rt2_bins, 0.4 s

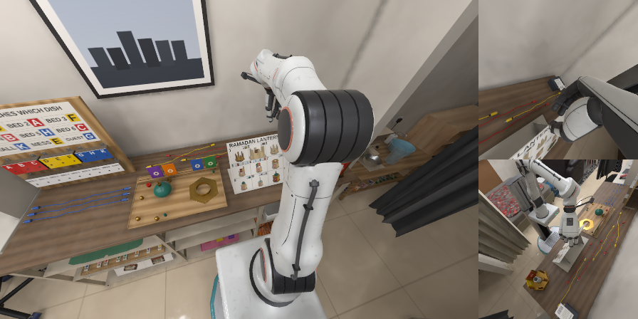R 647 -211 1145, -3 -1 -100, 51 -86 0, 22, tips 21 45 176, 33 88 178, 9 88 178, -14 57 94, -31 55 84. Base. Head -15 48. Camera 18 135 1596, 65 -17 -74, -26 -97 0

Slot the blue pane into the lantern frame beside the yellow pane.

0 163 212 125 131 129 176 213 128 128 128 128 128 128 128 128 128 128 128 128 128 128 128 128 128 128 128 128
